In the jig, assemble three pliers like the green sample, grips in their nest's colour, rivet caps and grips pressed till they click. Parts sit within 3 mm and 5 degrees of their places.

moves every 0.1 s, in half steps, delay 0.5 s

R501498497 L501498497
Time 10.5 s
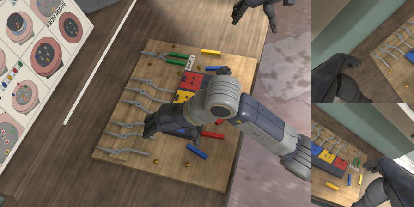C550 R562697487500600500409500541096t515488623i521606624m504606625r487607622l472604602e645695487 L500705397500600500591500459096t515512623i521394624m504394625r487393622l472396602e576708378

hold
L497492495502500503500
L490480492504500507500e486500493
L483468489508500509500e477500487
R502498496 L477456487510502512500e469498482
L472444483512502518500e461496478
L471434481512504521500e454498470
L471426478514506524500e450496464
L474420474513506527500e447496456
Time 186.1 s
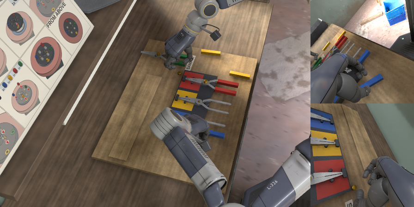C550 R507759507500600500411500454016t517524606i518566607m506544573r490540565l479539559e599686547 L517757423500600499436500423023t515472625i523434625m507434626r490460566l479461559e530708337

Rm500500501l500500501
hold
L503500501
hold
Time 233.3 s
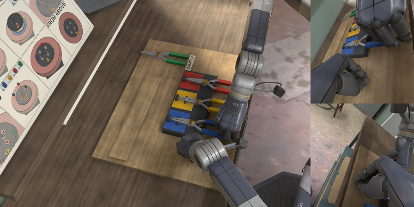C550 R545759430500600500453500412000t516546623i525548625m506548624r490540563l479539557e569680526 L516764415498600501529502404000t514454622i522455623m506452624r490460562l479461556e550709317

Ri500499500m500503501l500501499 Lt507464477i495515491m498517488
R496500502r500501500l500500501 Lt508463475i495516490m498519487r499499499l500499499
Ri500499500 Lt509458469i494519488m498522485
Rt499496501r500500501
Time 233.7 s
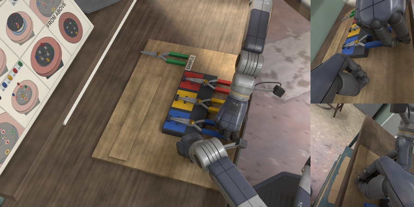C550 R545759430500600500453500412000t516547622i525550625m505547624r491540560l479540554e569680526 L516764415498600501529502404000t514454622i522455623m506452623r490460559l479461553e550709317

Rm499503502 Lr500499499l500499499
R497500504 Lt508462474i495516490m498519487
R490498507499500498500t500496501r500500501 Li495516491
R482498514
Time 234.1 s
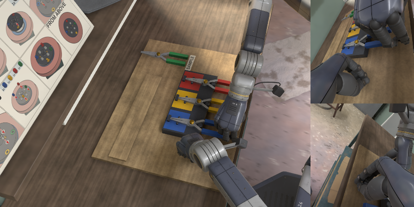C550 R544759430500600500453500412000t516546621i525551626m505547624r490541559l478541553e569680526 L516764415498600501529502404000t514454622i523456623m506452623r490458557l479459552e550709317

R475500518t500498500
R470502520m500501500e507496510 Lt507465478i495514492m498517489
R463502524e506496503 Ll500501501
R460502523e506498508 Lt507466479i496514492r500500501
Rt500500501i499499500e505500504 Lt507467480i496513493m498516490
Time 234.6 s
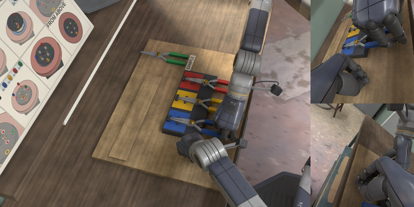C550 R543759431500600500453500412000t515543622i525550626m504549625r490541560l478540554e569680526 L516764415498600501529502404000t514453622i522456623m506452623r490457556l478458551e550709317

R470502520502506504500 Lt507467479i495514492m498517489
R484504513t503518493i497490496m498489494l500500501 Lt507465477
R495502507t504526487i495486493m498485491r500501498l500500499 Lt508464476i495516491m498518488
R499502503t503517493i497491496m500490495r500501497l500501498 Lt509459469i494519488m498522485r500500499
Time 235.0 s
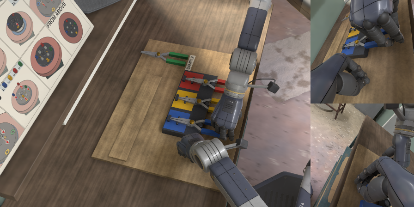C550 R542759432502600499455500411000t516543621i525550626m505550625r490541560l478540554e570680527 L516764415497600502529503404000t514453622i523456623m506452624r490457556l478458551e550710317

R504502503t501504498i497497498m501499499e498492496 Lt507464476i495515491m498518488l501499499
R512502496t499494502i498502501m499502502r500501497l501501498 Lt507465477
R510502506500494500500t500492502i499502501m502503502l500501498
R512502519500482500500t499493502r499500500l501500500
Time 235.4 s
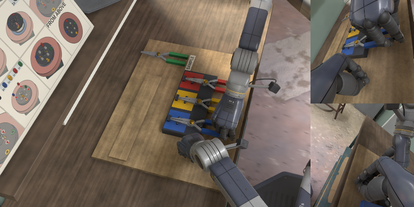C550 R543759432501600499455500411000t515544622i525550626m504550625r490541560l478540554e570680527 L516764415498600502529503404000t514453622i522456623m506452624r490458557l478459552e550710317

R510500531500474500500r500499502l500499502 Ll500501501
R509500534500470500500t499495501i500499500r500499503
R509500534500470500500m500503501l500499502
R509502534500470500500r500500502e529534530
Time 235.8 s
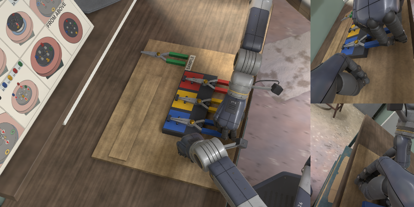C550 R544759432500600500454500411000t516548620i525551626m504547624r490542557l478541552e570679527 L516764415499600501529502404000t514453622i522456623m506452623r490458557l479458551e550709317

R502500526500476500500m499503501e519526519 Le499508503
R491500514l501500501e505516506
R478500505e496510497
R471502504t499495501m500503502e493512495
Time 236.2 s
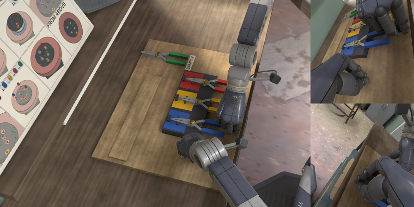C550 R546759437500600500469500405000t516546620i526551626m505547624r490542558l478541553e574680532 L516764415499600501529502404000t514453622i522456623m506452623r490458557l478459552e550709317

R464500505500500500500i500501500e494512497
R456500507m500504502e493508495 Lt508465476
R455500508e493502495
Ri501502501e496498497 Lt508464476
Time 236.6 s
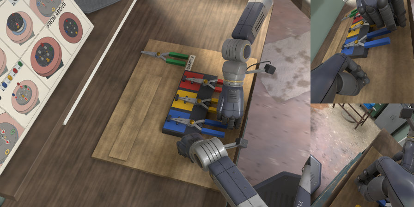C550 R547759442500600500485500401000t516546620i526550626m505547624r490542560l478540554e579686536 L516764415498600501529502404000t514453622i522456623m506452623r490458557l478459552e550708317

R464502510
R480502506t499496501m499504502
R491502505
R501502502
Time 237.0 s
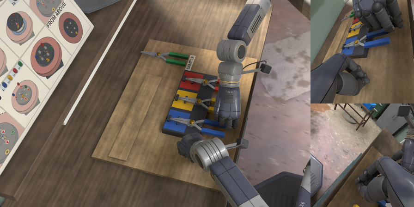C550 R546759442503600499486500401000t516544620i525549625m505546623r490542561l479540555e577689535 L516764415498600502529502404000t514453622i522456623m506452623r490458557l478459552e550709317

R506500499m499504502
R511500499i499499500
R511502499t500507497i498495498m499498499
Rt503527487i495485493m499487492
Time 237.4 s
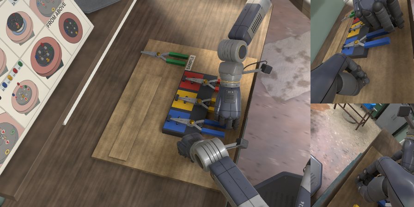C550 R546759442502600500486500401000t516544620i526552626m505547623r490542561l479540555e578688535 L516764415498600502529502404000t514452622i522456623m506452623r490458557l478459552e550709317

Rt500491502i500502501m502502501r500499506l500499505
Rt500491503m500504502
Ri500506502m497504502
hold
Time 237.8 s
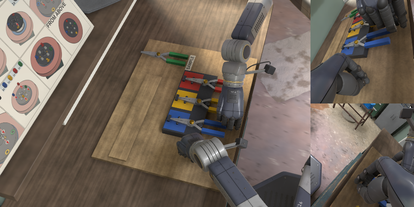C550 R547759442501600500485500401000t515541621i526551626m504550625r490542561l479540555e578687536 L516764415499600501529502404000t514452622i522456623m506452623r490458557l478459552e550708317

Ri499500500
Rt500499501m500499500
R498502501
Rt500500501
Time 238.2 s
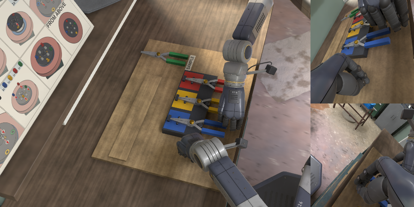C550 R548759441500600500485500401000t515538622i525550626m506551626r490541566l479539559e578686536 L516764415499600501529502404000t514452622i522456623m506452623r490458557l478459552e550708317

Rt500502501m501500500
Rm501500499
R502502504500502500500t500503500
R506502515500512500500t500505500i499499499m500499499e513478507
R508500528500524500500e525464514
R510500531500528500500t500504500
R511500533500530500500t501508497i499496498m500496498r500500499
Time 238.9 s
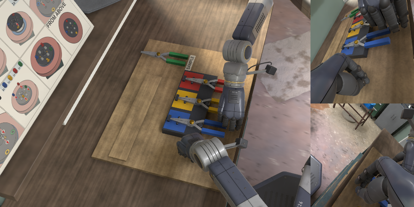C550 R548759441500600500485500401001t515535624i524551626m505551626r490541566l479539560e578687536 L516764415498600501529502404000t514452622i522456623m506452623r490458557l478459552e550708317

R511500533500530500500t504527487i496486494m499487492r500500497l500500498
R510500531500526500500t505534481i495483491m498483489l501500497
R500500522500516500500t504524488i497487494m499488493r500500497e515478503
R487500514t502515493i500491496m499493496r500500497l501501497e505492502
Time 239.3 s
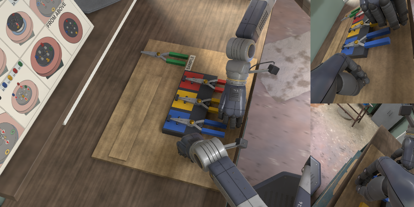C550 R549759444500600500476500403000t515539624i523550625m506551625r490541566l479539560e581682538 L516764415499600501529502404000t514452622i522456623m506452623r490458557l478459552e550709317

R475502513t501505497i500496499m499498499r500500497
R472502515t500498500i502500500m500502501r500500497l500500498
R464502521t500498500r500500497l500500498
R460502523r500501498l500500498
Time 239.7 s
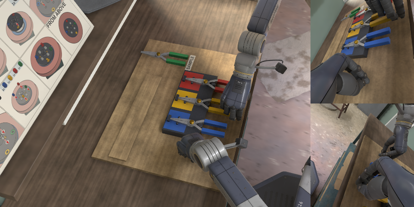C550 R551759451500600500455500410000t514544623i522550625m506548624r490541564l479539558e588675540 L516764415498600501529502404000t514452622i522456623m506452623r490458557l478459552e550709317

R462502522l500501499
R466504518i499499500r499501500
R479504511r499500501l500500501
R492504506m499499500e495478491
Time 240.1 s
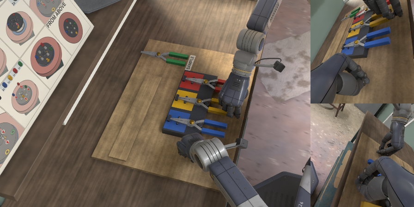C550 R550759453501600499454500411000t515542623i524550625m505548624r490541561l479540555e589675541 L516764415498600502529502404000t514452622i522456623m506452623r490458557l478459552e550709317

R501504502t499501500r500500501
R508504498i500498500
R512502496m500499500
R513500495500498500500t500502500
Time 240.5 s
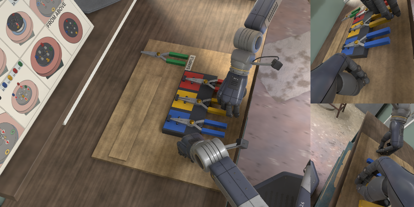C550 R549759454502600499455500411000t515541623i524550625m506550625r490541559l479541553e590677542 L516764415498600502529502404000t514452622i522456623m506452623r490458557l478459552e550709317

R512502510500488500500i499498499
R509502527500478500500
R509500534500472500500
R509500534500470500500m500499499e536542522
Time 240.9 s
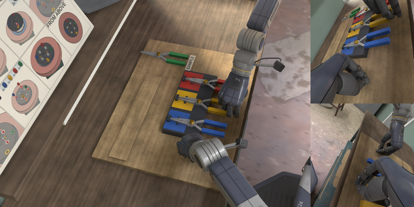C550 R550759453500600500453500412000t515541623i524550625m505550625r490541560l478540554e589674541 L516764415499600502529502404000t514452622i522456623m506452623r490458557l478459552e550708317

R508502532500470500500e532538517
R507502530500470500500e524534512
R497500520
R484500508500494500500
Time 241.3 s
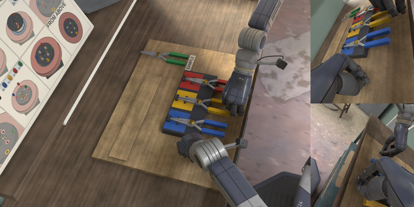C550 R553759456500600500461500408000t515541624i524549625m506550625r490541560l478540554e593676543 L516764415499600502529502404000t514452622i522456623m506452623r490458557l478459552e550708317

R472502503
R468502503
R464500505
R456500507
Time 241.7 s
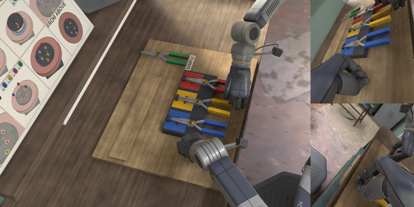C550 R555759462500600500480500402000t515541624i524550625m506549625r490541560l478540554e600685548 L516764415498600501529502404000t514452622i522456623m506452623r490458557l478459552e550709317

hold
R463502508t500502499
R476502506
R491502505e507488501
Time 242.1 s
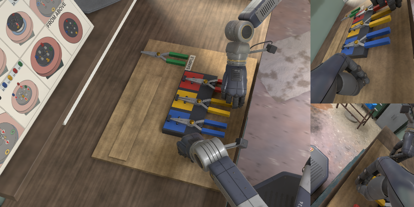C550 R552759463501600499486499401000t515541624i524550625m506550625r490541560l478540554e599687547 L516764415498600501529502404000t514452622i522456623m506452623r490458557l478459552e550709317

R499502503
R507502501501502502500
R511500499
R512500498
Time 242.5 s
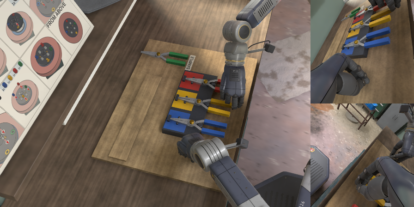C550 R552759463502600499487500401000t515541623i524550625m507551625r490541560l478540554e597688547 L516764415498600501529502404000t514452622i522456623m506452623r490458557l478459552e550709317

R509502500t500503500
hold
hold
hold
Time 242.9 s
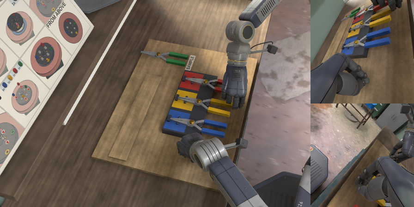C550 R553759463500600500486500401000t515541623i524550625m506550625r490541560l478540554e599686547 L516764415498600502529502404000t514452622i522456623m506452623r490458557l478459552e550708317

R503500514500512500500
R508500528500526500500
R511500533499530498500e545474508
R510500531499530498500
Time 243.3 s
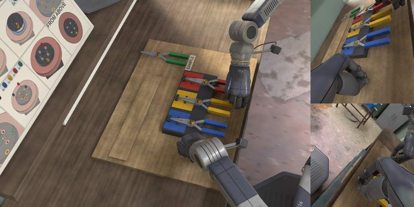C550 R555759463500600500485500401000t515541624i524550625m506550625r490541560l478540554e600686548 L516764415498600501529502404000t514452622i522456623m506452623r490458557l478459552e550708317

R510500531500530500500
R509500529500526500500
R498500522500516500500
R485502515
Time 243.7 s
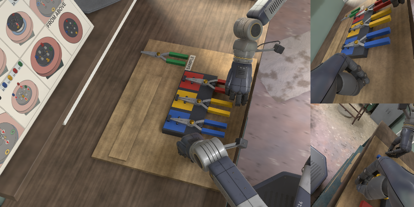C550 R556759467500600500473500404000t515542624i524550625m506550625r490541560l478540554e605684549 L516764415498600501529502404000t514452622i522456623m506452623r490458557l478459552e550708317

R476502515
R473502517
R467500519e490504498
R461500521e487502498
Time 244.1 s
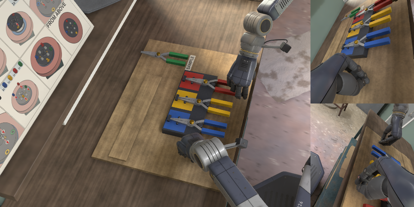C550 R558759473500600499454500411000t515542624i524550625m506550625r490541560l478540554e615678550 L516764415498600501529502404000t514452622i522456623m506452623r490458557l478459552e550708317

R463502520
R467502519
R480500513
R492500506
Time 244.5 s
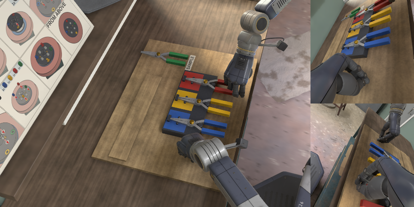C550 R557759475502600499454500411000t515542624i524550625m506550625r490541560l478540554e615680551 L516764415498600502529502404000t514452622i522456623m506452623r490458557l478459552e550709317

R501502502
R506502499
R511500494
R512500496500500500500
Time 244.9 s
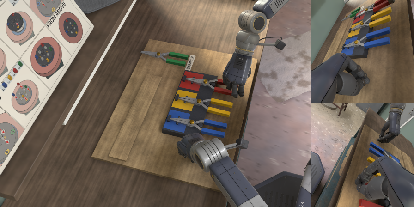C550 R556759475503600499455500411000t514542624i524550625m507554626r490541560l478540554e615681551 L516764415498600502529502404000t514452622i522456623m506452623r490458557l478459552e550709317

R512502510500488500500m500497499
R510502524500476500500e522524504
R507502530500472500500e520528503
R507500530500470500500
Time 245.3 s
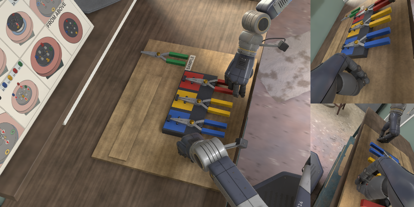C550 R557759475500600500454500411000t514542624i524550625m506552626r490541560l478540554e616679551 L516764415498600501529502404000t514452622i522456623m506452623r490458557l478459552e550708317

R509500529499470498500
R506500529499472498500
R495500521500482500500
R482502509502494499500
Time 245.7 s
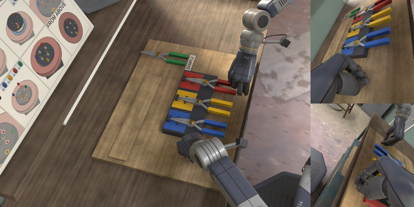C550 R560759478500600500464500407000t514542624i524550625m506551626r490541560l478540554e620681551 L516764415498600501529502404000t514452622i522456623m506452623r490458557l478459552e550708317

R473502505
R469502505e478496500
R463500508
R458500511
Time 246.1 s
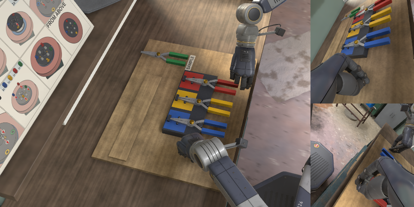C550 R561759484500600499484499401000t514542624i524550625m506551626r490541560l478540554e623688552 L516764415498600501529502404000t514452622i522456623m506452623r490458557l478459552e550708317

R460502510
R464502510
R479502507
R493502504
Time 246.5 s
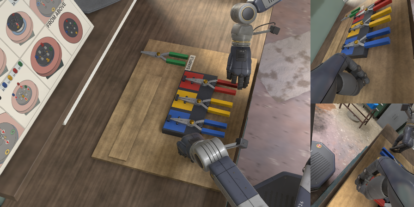C550 R559759484502600499486500401000t514542624i524550625m507552626r490541560l478540554e619688552 L516764415498600501529502404000t514452622i522456623m506452623r490458557l478459552e550709317

R501502502
R507502501
R512502501e516494501
R512502498e514492502
